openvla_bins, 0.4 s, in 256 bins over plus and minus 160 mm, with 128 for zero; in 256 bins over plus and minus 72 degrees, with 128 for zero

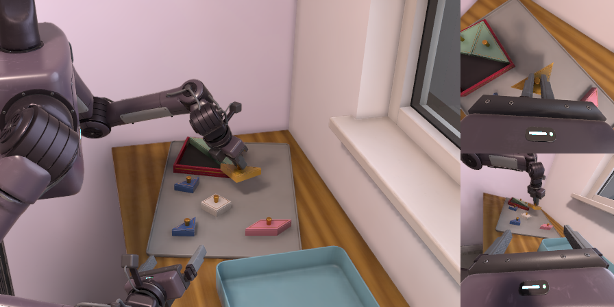R -111 211 1258, 30 -41 86, 87 -25 -42, 110. L 25 25 1675, 40 52 75, 69 37 -63, 13. Base. Camera 959, 1 -87 -49

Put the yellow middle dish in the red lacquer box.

128 128 128 128 128 128 255 80 104 171 127 154 142 0 128 128 128
